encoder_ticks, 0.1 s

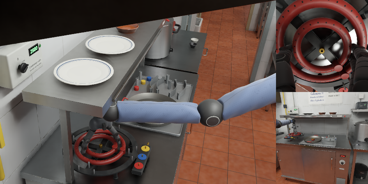R joints 54 5 -2 40 56 -96 95, 1024 -389 70, 0 0 -100, -90 -44 0, 152, tips 0 -91 177, 15 88 178, -15 89 178. Torso joints 938. Base. Camera 959 775 1070, -7 -86 -51, -100 5 5
2657,2108,2020,2505,2689,959,3127,152,0,-91,177,15,88,178,-15,89,178,938,0,0,2048

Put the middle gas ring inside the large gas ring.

2658,2106,2023,2503,2688,963,3128,142,0,-68,183,15,68,183,-15,71,183,938,0,0,2048
